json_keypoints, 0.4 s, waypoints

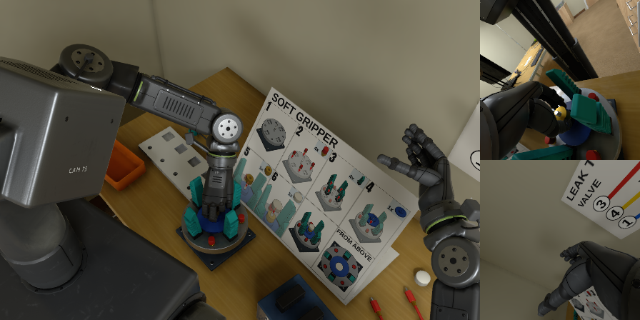R 515 -230 443, 17 97 17, 98 -15 -15, 81, tips 13 -10 103, 18 89 104, 3 90 105, -11 90 102, -24 88 86. L 418 78 113, 0 0 -100, 91 42 0, 19, tips 14 -23 104, 20 -54 104, 5 -55 105, -9 -35 47, -18 -35 43. Base. Camera -19 -284 998, 52 35 -78, 56 -83 0
{"right": {"points": [494.4, -346.1, 422.5, 466.2, -222.3, 450.6, 564.6, -237.4, 435.9], "thumb": [12.5, -10.4, 103.3], "index": [17.8, 89.0, 104.3], "middle": [3.3, 89.6, 105.3], "ring": [-10.6, 89.9, 102.2], "little": [-23.6, 87.9, 85.8]}, "left": {"points": [417.8, 78.5, 233.3, 435.4, 86.5, 113.3, 399.9, 70.2, 113.3], "thumb": [13.9, -22.8, 104.0], "index": [20.0, -53.9, 104.5], "middle": [5.2, -55.1, 104.9], "ring": [-8.8, -35.2, 47.1], "little": [-18.3, -35.1, 42.8]}, "base": [0.0, 0.0, 0.000]}

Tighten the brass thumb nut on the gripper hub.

{"right": {"points": [494.1, -347.0, 422.3, 465.9, -223.1, 450.2, 564.3, -238.2, 435.8]}, "left": {"points": [417.7, 77.9, 233.2, 434.3, 92.8, 113.3, 401.9, 63.6, 113.2], "thumb": [13.8, -20.3, 104.3], "index": [20.1, -56.9, 104.7], "middle": [5.2, -56.9, 105.0], "ring": [-9.0, -35.4, 47.0], "little": [-17.3, -33.4, 44.0]}, "base": [0.0, -0.4, 0.001]}
